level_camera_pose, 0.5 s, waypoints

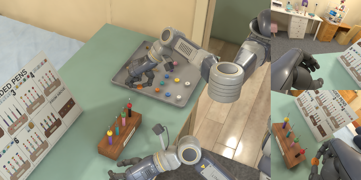R 14 943 980, -1 100 0, -99 -1 -11, 8, tips 18 31 106, 18 62 108, 6 45 66, -10 41 59, -22 41 53. L -59 952 627, -68 57 46, 56 0 83, 25, tips 15 -27 124, 21 -66 125, 4 -67 125, -12 -67 122, -27 -69 109. Base. Camera 1111, 0 70 72, 100 0 0
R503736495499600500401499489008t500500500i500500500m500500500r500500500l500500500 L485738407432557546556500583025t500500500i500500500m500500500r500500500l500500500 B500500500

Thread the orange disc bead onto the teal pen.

R483736466500600500401500487000t500503499i501496498l501500500 Li500499500
